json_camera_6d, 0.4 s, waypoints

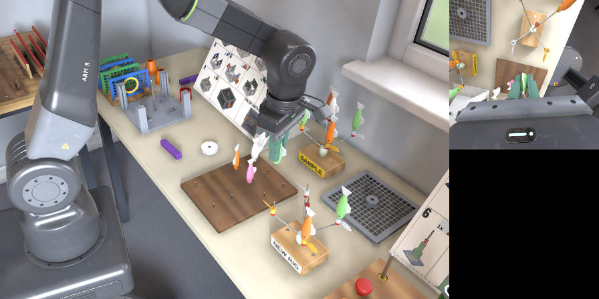R 113 7 875, -1 77 64, -62 50 -61, 13. Base. Camera 1548, 1 -77 -64
{"arm": {"position": [0.113, 0.007, 0.875], "rotation": [0.788, 0.402, -0.466, -0.616, 0.497, -0.611], "gripper": 0.013}, "base": [0.000, 0.000, 0.000]}

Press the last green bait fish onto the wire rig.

{"arm": {"position": [0.106, 0.054, 0.819], "rotation": [0.589, 0.519, -0.619, -0.808, 0.372, -0.457], "gripper": 0.000}, "base": [0.000, 0.000, 0.000]}
